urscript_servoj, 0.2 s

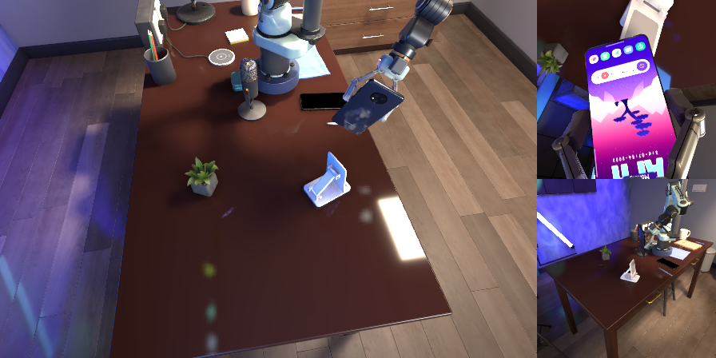R joints -76 40 12 79 70 41 5, 224 392 247, 60 -14 -79, -25 90 -35, 75. Camera 703 505 677, -43 -33 -84, -59 81 -2
servoj([-1.3249, 0.6896, 0.2062, 1.3826, 1.2261, 0.7148, 0.0915])
rq_move(46)

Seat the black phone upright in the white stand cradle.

servoj([-1.3272, 0.8507, 0.1993, 1.2955, 1.2297, 0.7052, 0.5466])
rq_move(104)
